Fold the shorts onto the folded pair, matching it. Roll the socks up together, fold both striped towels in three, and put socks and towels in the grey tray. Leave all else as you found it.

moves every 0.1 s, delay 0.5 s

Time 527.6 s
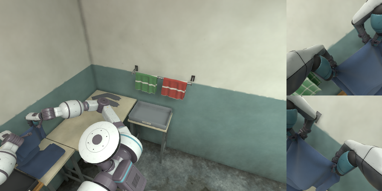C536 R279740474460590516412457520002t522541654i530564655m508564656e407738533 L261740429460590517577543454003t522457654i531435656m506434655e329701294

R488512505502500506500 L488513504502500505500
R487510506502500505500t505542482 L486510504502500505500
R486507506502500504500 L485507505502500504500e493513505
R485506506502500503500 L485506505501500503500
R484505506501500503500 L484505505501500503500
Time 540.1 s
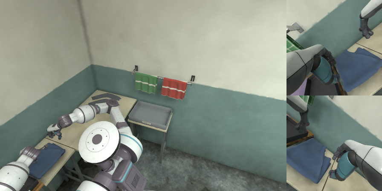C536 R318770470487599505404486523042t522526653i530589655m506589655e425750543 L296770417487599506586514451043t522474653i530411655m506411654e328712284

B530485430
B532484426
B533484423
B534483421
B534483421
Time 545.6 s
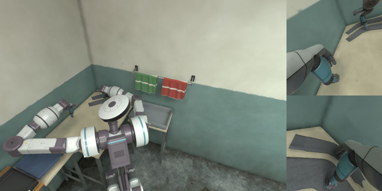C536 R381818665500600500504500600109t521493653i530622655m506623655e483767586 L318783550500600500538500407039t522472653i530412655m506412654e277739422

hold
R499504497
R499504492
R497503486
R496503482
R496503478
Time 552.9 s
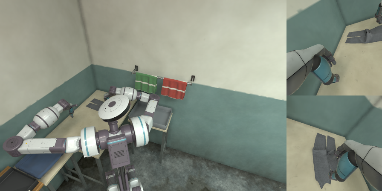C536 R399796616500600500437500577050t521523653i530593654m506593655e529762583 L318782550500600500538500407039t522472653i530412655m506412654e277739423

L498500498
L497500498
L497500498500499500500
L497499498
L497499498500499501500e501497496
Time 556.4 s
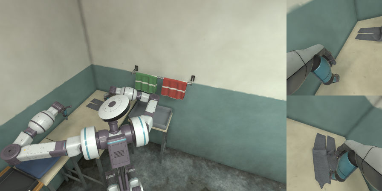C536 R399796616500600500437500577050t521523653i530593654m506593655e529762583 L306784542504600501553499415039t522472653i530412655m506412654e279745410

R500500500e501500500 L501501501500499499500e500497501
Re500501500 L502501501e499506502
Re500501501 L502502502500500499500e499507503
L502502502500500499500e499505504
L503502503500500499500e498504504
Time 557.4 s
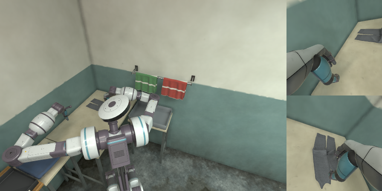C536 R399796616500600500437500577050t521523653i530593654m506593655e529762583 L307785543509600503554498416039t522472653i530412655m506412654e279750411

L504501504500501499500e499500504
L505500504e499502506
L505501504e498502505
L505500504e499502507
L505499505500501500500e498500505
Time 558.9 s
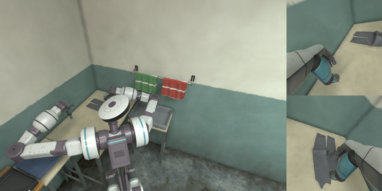C536 R399796616500600500437500577050t521523653i530593654m506593655e529762583 L315786550511599503552497414039t522472653i530412655m506412654e277753421

L504499504500501501500e499496505
L503498503e500496507
L503497503500500501500e499496505
L503498503500500501500e499495504
L503498503499501501500e499495505
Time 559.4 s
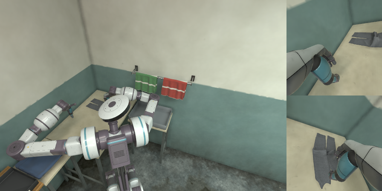C536 R399796616500600500437500577050t521523653i530593654m506593655e529762583 L317785552510599502550497414039t522472653i530412655m506412654e277751424

L502497502e499495504
L502497502500500501500e500495505
L502497502500500502500e499495503
L502498502e500496505
L501498502500501501500e500496504
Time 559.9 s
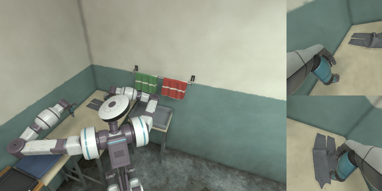C536 R399796616500600500437500577050t521523653i530593654m506593655e529762583 L319784553508600502550498413039t522472653i530412655m506412654e276750426

L501498502e500494504
L501497502500500501500e500494504
L501497501e499495502
L500498500500500501500e500496502
L500498501500500502500e499496502
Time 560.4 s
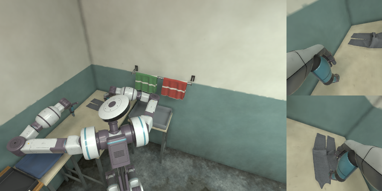C536 R399796616500600500437500577050t521523653i530593654m506593655e529762583 L320782554506600501549498413039t522472653i530412655m506412654e276747428

L500498501e500495503
Re500499500 L500498501e500494502
L500499500499500501500e501495502
L500498500e501495502
L500498501500500501500
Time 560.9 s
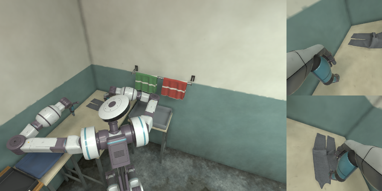C536 R399796616500600500437500577050t521523653i530593654m506593655e529762583 L320781555504600501549499413039t522472653i530412655m506412654e276744430

L500498501
L500499500500500501500
L499499500
L500499500
L500499500e501495500
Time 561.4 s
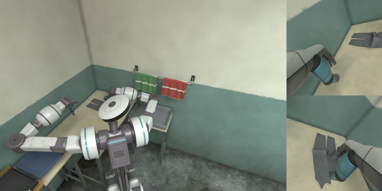C536 R399796616500600500437500577050t521523653i530593654m506593655e529762583 L320780556502600500549499413039t522472653i530412655m506412654e276741431

L500499500500500501500
hold
L500500500
hold
hold
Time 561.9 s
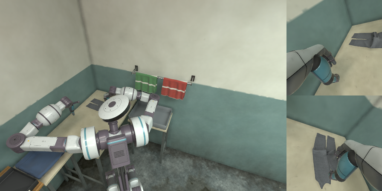C536 R399796616500600500437500577050t521523653i530593654m506593655e529762583 L320779556501600500549500413039t522472653i530412655m506412654e276740431

hold
hold
hold
L499500499
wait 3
R500500500500499500500t500502500i500498500m500497499 L501500506499499500500t500501500i500499500m500498500
R500500500500498500500t500501500i500501500m500499499 L503501512499497500500
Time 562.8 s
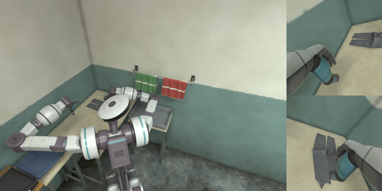C536 R399796616500600500437500577050t521523653i530593654m506593655e529761583 L320779556500600500549500413039t522472653i530412655m506412654e276740431

R499501500500496500500t501509499i500495499m500497499 L505502519500496500500
R499501500500495501500t500501500i500499500m500499500 L506503524500495500500t500501500e501491528
R500501500500494501500t500501500m500500501 L506505530500494500500e502488534
R500502500500493500500t501513498i500492499m500495499 L508506534500493500500
R499501500500492500500t500499500i500500501m500499500 L509507536500492501500
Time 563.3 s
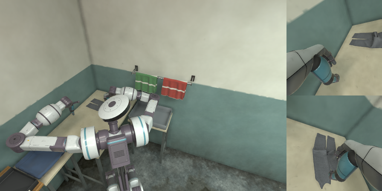C536 R399796615500600500436500577050t521523653i530593654m506593655e529761583 L319779556500600500550500413040t522472653i530412655m506412654e276740432

R499504499499492500500t500502500i500499500m500498500 L508510536501492501500
R499503500499492500500t499493501i500503501m500501501 L508511536501492500500e509495542
R499504499500492500500 L508512535500492500500e511493542
R499504498500492501500 L508512535500492501500
R499505499500492501500 L508513535501492501500
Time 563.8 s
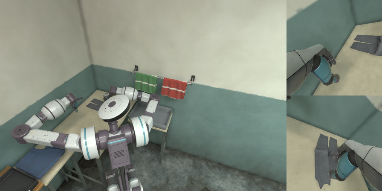C536 R398797615500600500427500569036t522532652i530587654m506589654e530763582 L323781572501600499559499420042t521473653i530411655m506410654e278734454

R499505499500492501500 L507514535501492500500
R499507499500492500500 L507516534501491500500e515500537
R499507499500491500500 L507516533501491501500
R499507499500491500500 L508516533500492501500
R499507499500492500500 L508518533500492500500
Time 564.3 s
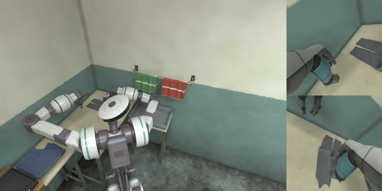C536 R398799615500600500418500557042t521527653i530589655m506589655e531764582 L328788592500600499571499430042t521473653i530411655m506410654e284732477

R498508498499492500500 L507518533501492500500e520506535
R498508498499492501500e500503499 L506518532501492501500e520505535
R499509498500492501500 L507517532501492501500e523507534
R500511498500492500500 L507519532501492501500e524508533
R499515498500492500500 L506521529501492501500
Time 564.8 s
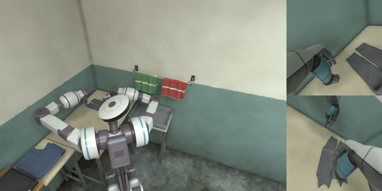C536 R397803614500600500410500543042t521527653i530589655m506589655e531767582 L332796610501600499582499442042t521473653i530411655m506410654e294734498

R498516499500493500500 L504522522501493500500
R499517500500495500500 L503523513500495500500
R500516499500497500500 L501519505
R500513499 L500513501501499501500
R500508499 L500508499
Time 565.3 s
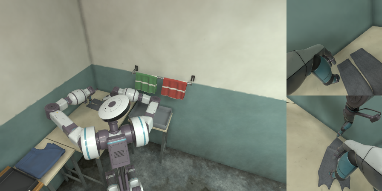C536 R397807613500600500405500530042t521527653i530589655m506589655e531769581 L335805626500600499589499454042t521473653i530411655m506410654e304737513

R500505500 L500506499
R500505500 L500505500
R500505500 L500505500
R500504500 L500504500e501498501
R500503500 L500503500
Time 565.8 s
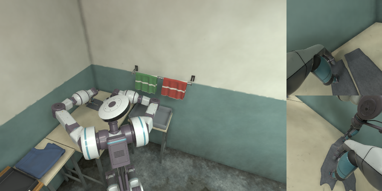C536 R396816613500600500402500522042t521527653i530589655m506589655e531774580 L337816633500600499592500462042t521473653i530411655m506410654e310744520

hold
R500503501m500501500
hold
Rt500499501
hold
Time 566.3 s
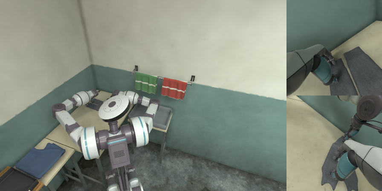C536 R396818613500600500402500522042t521527653i530589655m506589655e531775580 L337819633500600500592500462042t521473653i530411655m506410654e310744520

Rt500501500i500498500m500499500 Lt500499500i500502500m500501500
Rt500504500i500495500m500495500 Lt500496500i500505500m500504500
Rt500506500
Rt500505500i500495500m500495500 Lt500496500i500505500m500504500
Rt500505500i500494500m500495500 Lt500496500i500505500m500504500
Rt500505500m500495500 Li500505500m500504500
Rt500505500i500494500m500495500 Lt500496500i500505500m500504500
Rt500505500i500494500m500495500 Lt500496500i500505500m500504500
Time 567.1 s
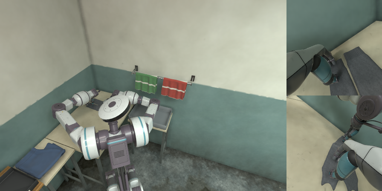C536 R396818613500600500402500522036t521529653i530586655m506586654e531775580 L337819633500600500592500462037t522471653i530414655m506413654e310744520

Rt500506500i500494500m500495500 Lt500496500i500505500m500504500
Rt500506500i500494500m500495500 Lt500496500i500505500m500504500
Rt500506499i500494499m500495500 Lt500496500i500505500m500504500
Rt500506499i500493499m500495500 Lt500495500i500506500m500504500
Rt500506500i500494500m500495500 Lt500495500i500506500m500504500
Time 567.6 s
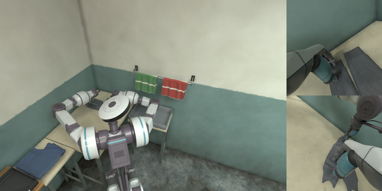C536 R396818613500600500402500522025t521534654i530579655m506579654e531775580 L337819633500600500592500462028t522467653i530420655m506418654e310744520

Rm500495500 Lt500495500i500506500m500504500
Rt500504500i500495500m500495500 Lt500495500i500506500m500504501
Rt500506500i500494500m500495500 Lt500494500i500506500m500504501
Rt500507499i500494499m500495500 Lt500494500i500507499m500505500
Ri500494499m500495500 Lt500494500i500506499m500506500
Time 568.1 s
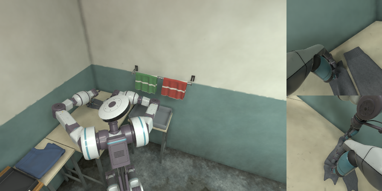C536 R396818613500600500402500522008t521542653i530570655m506571654e531775580 L337819633500600500592500462014t522461653i530429655m506425654e310744520

Rt500507499m500495500 Lt500493500m500506500
Rt501509498i500493498m500498499 Lt500497499m500505500
Rt502523491i499484493m501494496 Lm500506500
Rt504536484i498475489m501489494 Lt501482494i499512495m500505497
Rt505537482i498475488m501488493 Lt503469489i499520492m500508495
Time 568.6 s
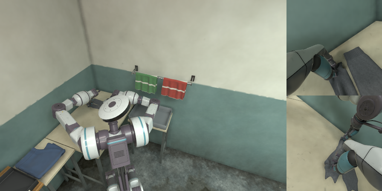C536 R396818613500600500402500522000t521547654i530564655m506565655e531775580 L337818633500600500592500462002t521456654i530436655m506431655e310744520

Rm501488494 Lt505458482i498526487m501510493
hold
hold
hold
hold
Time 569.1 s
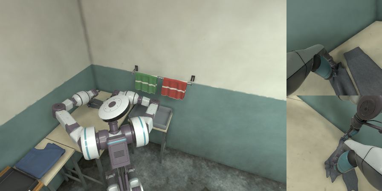C536 R396818613500600500402500522000t521552653i530560654m505562654e531775580 L337818633500600500592500462000t521455654i530437655m506438654e310744520

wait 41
R501499501 L499498501
R501493501e501493501 L499493501
R501486500e501490502 L498486501
R501480499e500489502 L498480500
R501475496500502500500 L499475497500501500500
R501473492500504500500 L499474494500502500500
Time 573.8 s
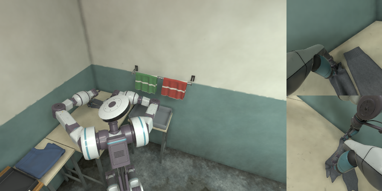C536 R396818613500600500402500522000t520551653i531560654m504561654e531775580 L337818633500600500592500462000t522453654i531437655m507439653e310744520

R500481482500505500500 L500481488500503500500
R499489474500505500500 L501488484500503500500
R498494470500505500500 L501493482500503500500e488494485
R498495469499505500500 L500495481499503499500e489494486
R498497469499505499500 L501497481499503499500e489497486
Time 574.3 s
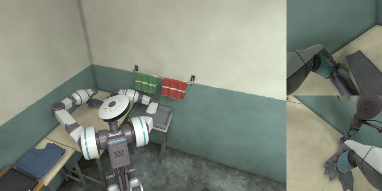C536 R397810612500600500403500523000t520552653i531560654m504561654e531770581 L336810633500600500592500461000t522453654i531437655m507439653e309740519

R497498469500505499500e500497501 L501497481500503500500e488498486
R497499469500505500500e498496501 L502499481500503500500e489498485
R497499469500505500500 L502499481500504500500
R497503469499505499500 L502503480499504500500
R497505469499505499500 L502505480499503499500
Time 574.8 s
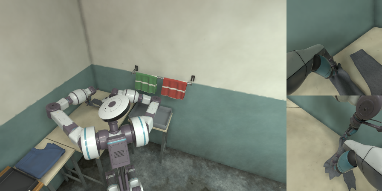C536 R396803597499600500406499533000t520552653i531560654m504561654e533768581 L336803623500600500590500456000t522453654i531437655m507439653e302736510

R497508470500505500500 L502509481499503499500
R497510471500505500500 L503510481500504500500e491503486
R497513472500505499500 L503512482500504500500e492502487
R497514474500505500500 L503514484500504500500
R497517481500505500500e493510501 L501519488499503500500
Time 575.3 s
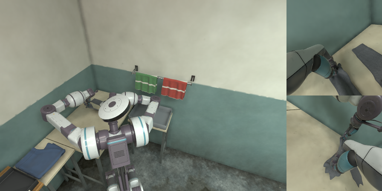C536 R394803582500600500409500542000t520552653i531560654m504561654e531767581 L337803613499600500587501450000t522453654i531437655m507439653e297736503

R499519490500504499500e495508500 L500519494499503500500
R500516497 L500516498
R500512499500501500500 L500512499
R500508500 L500508500
R500506500 L500505500
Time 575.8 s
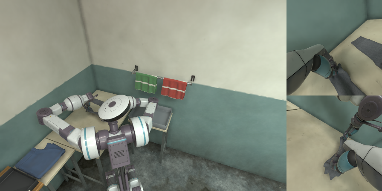C536 R392810565499600500414500551000t520552653i531560654m504561654e525773582 L339810602500600500583500444000t522453654i531437655m507439653e292739495

R500505500 L500505500
R500505500 L500505500
R500504500 L500504500
R500504500 L500503500
L500503500
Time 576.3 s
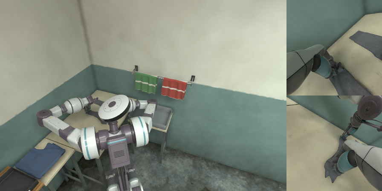C536 R392816563500600500416500554000t520552653i531560654m504561654e525776582 L339817602500600499581500442000t522453654i531437655m507439653e291741495

hold
hold
R501503499t506530486i498482491m502493495 L499502501t504466485i497522490m500506496
R502503498t503509495i499502499m501507499 L498502502t502487494i499501499m499492500
R503503498t502482501i501518502m500520501 L497502502t500512499i499482500m499477502
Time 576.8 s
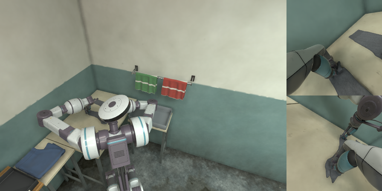C536 R392818563500600500416500554000t520552653i531560654m504561654e525778581 L339818601500600499581500442000t522453654i531437655m507439653e291743495

R503502498t502478501i501526500m500523501 L497502502t500522500i499476501m500480501
R503502498t502470502i500527500m502521501 L496502502t500525500i498476500m500482501
R503502499t500482500i499524498m502520500 L496502502t500515500i499477498m500489500
R502502499t500488499i498516498m502516500 L496503503t500504500i499483497
R502502499t500497500i499510499m501512501 L496502503i499488497m500497500
R503501499t500501500 L497501502i500493499
R503501499t501515499i500497501m500500501 L497501502t500495500i500494501
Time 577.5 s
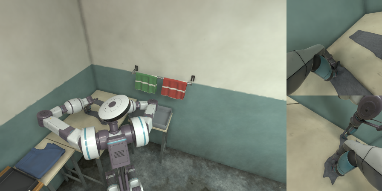C536 R393818562500600500416500554013t521542653i531573655m505576653e526778581 L338818602500600499581500442016t522460653i530426655m506421654e291743495

R503502498t502528494i500485499m499493499 L496501502t501488498i501504502m500502500
R503502498t503538489i500476497m499487498 L496501502t501479496i501513501m500505499e499497498
R503502498m499488498 L497501502t502472492i500521499m500508498e500498500
R503501498t501514496i500488498m500491499 L498502502t502480494m500507498e500498500
R503500498t499499502i500498500m500495500 L498502502t501493498i500507499m500505499
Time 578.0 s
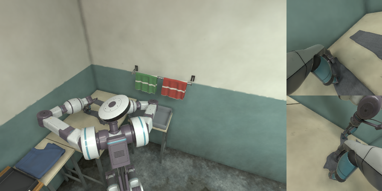C536 R395818561500600500416500554053t521524653i529599653m507597653e528778580 L336819603500600499581500442048t521474653i529401652m506411654e291743495

R503499498t499492505i500501501m500498501 L498500502t499505503i500499501m500502501
R502496499t499489506i500503502m500500502 L498496501t498509504i500496501
R500491501t499489505i500505502 L499490501t499509504i500495502
R500484501t499492503e499487504 L500484501m500500501
R501479502t499495502m500499501 L500479502t499516503i501499501m500494501
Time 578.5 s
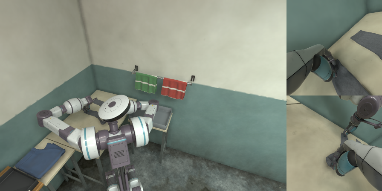C536 R396819560500600500416500554000t524560644i529577651m506583652e529778580 L334819604500600499581500442006t524446647i529419652m506419652e291742495

R501476509500497500500t499496502i500502501 L502475507500499500500t499517502i500497501m500491501
R502477517500494500500t499486502i501502501m500501501 L503476512500497500500t499515501i500496500e507487510
R502481526500494500500t500483501i501505501m500505500 L505482516500497500500m500495500
R502487530500495500500t500484501i500506501m500507500 L506487519500497500500m500498500
R501491532499495500500 L505492520500497500500
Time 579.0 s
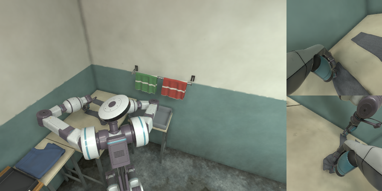C536 R397813560500600500416500554014t522547651i529581653m506583654e529774581 L334814605500600499581500442018t522456651i529414654m506420654e291740495

R501494533499496501500t500496500e510492498 L504494520500498500500
R501496533500496501500e508494498 L504495519500498500500
R501496533 L505495519
R501496533500497500500 L505496520501499500500
R501497533500497500500 L504498520
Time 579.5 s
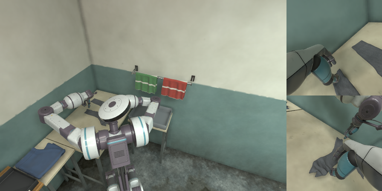C536 R398803572500600500411500546038t521529653i530587655m506588654e534768581 L336804613500600499584500446041t521472653i530411654m506411654e296736502

R501498533501497500500 L505499520500499501500
R501499533501497500500e501498500 L505498519500498501500e513497517
R501498534500498501500e499497501 L505498519e514496515
R501498534500498501500e497498501 L504498519501499500500
R501500533500498500500e495499502 L504500519501499500500
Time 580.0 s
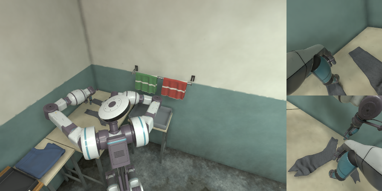C536 R399801590500600499408500539042t521527653i529588655m506589654e536766580 L339801624501600499586499449041t521473653i530410654m506411654e303736511

R500500532500498500500 L505499519501499500500
R501500529501498500500 L504500517500499500500
R501500524 L503499515
R501500517 L503500510
R500500512500499500500 L502500507501499500500
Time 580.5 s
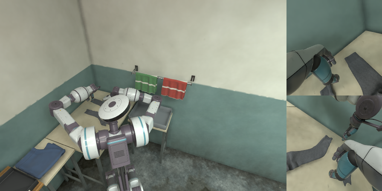C536 R400800608500600499406500535042t521527653i529588655m506589654e534765581 L341800634500600499587500451042t521473653i530410654m506411654e311735520

R500499506
R500500502
hold
hold
hold
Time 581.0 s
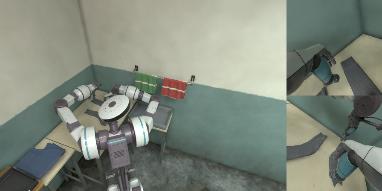C536 R400800621500600500405500533042t521527653i529589655m506589654e532765582 L343800642500600499588499452042t521473653i530410654m506411654e315736525

hold
R499500500
hold
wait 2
R500501503500499500500 L500501504
R500503507500497500500 L501503508
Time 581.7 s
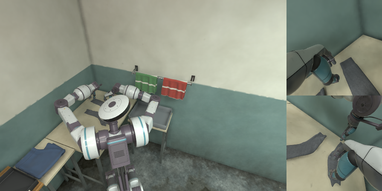C536 R400800623500600500405500532042t521527653i529589655m506589654e531765582 L343800643500600500588500452042t521473653i530410654m506411654e316736525

R500506512500495501500 L502506512500499500500
R500508516500494501500 L502508516500498501500
R500512519500492500500e491503502 L502512519500498501500e518504515
R500515520500490500500 L502515520500498500500
R499518517500489500500 L501518517500498500500
R499520513500489500500 L501520514501498500500
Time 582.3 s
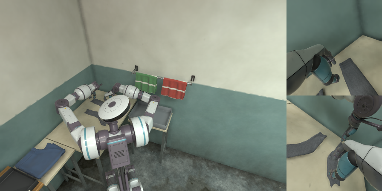C536 R400801625500600500404500527042t521527653i529589655m506589654e530767582 L344801646501600500588499453042t521473653i530410654m506411654e318737528

R500520509500492500500 L501520510
R500517506501496500500 L500517506
R500513503501498500500 L500513503500500501500
R500509501 L500509502
R500506500 L500507500
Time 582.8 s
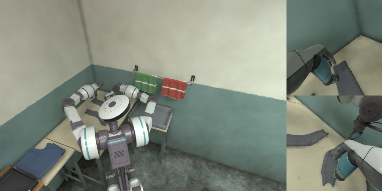C536 R400810635500600499400500509042t521527653i529589655m506589654e524771583 L345810655500600499590499457042t521473653i530410654m506411654e328742535

R500506500 L500506500
R500505500 L500505500e500499499
R500504500 L500505500
R500504500 L500503500
R500504500 L501504500
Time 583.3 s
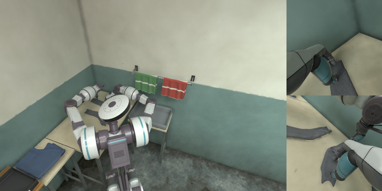C536 R400816636500600500400500505042t521527653i529589655m506589654e522774583 L345816657500600499590500457042t521473653i530410654m506411654e330746537

hold
Ri501501499
Lt501501500
Lt501501501i501501501
Ri500501500
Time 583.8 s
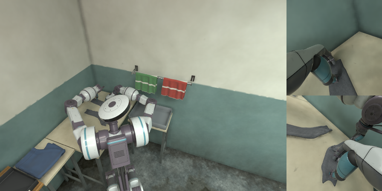C536 R400818636500600500400500505042t521527653i529588655m506589654e522775582 L345819657500600500590500457042t521473653i530410654m506411654e330747537

Rt500499500 Lt501501501
Rt500501500m500499500 L500503500t500499500i500502500m500501500
Rt500505500i500497500m500495500 Lt500495500i500505500m500505501
Rt500504500 Lt500494499i500507499m500505500
Rt500504500m500495500 Lt500494500i500507500m500505500
Rt500504500i500497500m500495500 Lt500495500i500506500m500506500
Rm500495500 Li500505500m500505500
Rt500504500i500497500m500495500 Lt500496500i500506500m500505500
Rt500504500i500497501m500495500 Lt500495500i500506500m500506500
